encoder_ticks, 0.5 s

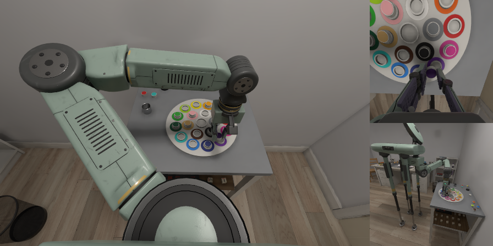R joints -50 109 81 135 70 83 92, 530 -118 864, 0 0 -100, 3 -100 0, 24. Torso joints 603. Base. Head 1 53. Camera 230 1 1324, 60 1 -80, 2 -100 0
1482,3285,2968,3588,2848,2995,3100,24,603,0,0,2048,2059,2651

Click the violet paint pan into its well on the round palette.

1516,3284,2991,3575,2863,2983,3078,0,603,0,0,2048,2057,2651
